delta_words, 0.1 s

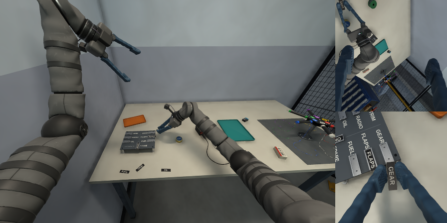R -50 525 569, -68 72 12, 17 -1 99, 14. L -155 115 532, 57 68 46, 26 -68 69, 124. Camera 596, 0 56 83, 100 0 0

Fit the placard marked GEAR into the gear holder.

R right 3 down 16 away 1 cw 1 close 2 L right 0
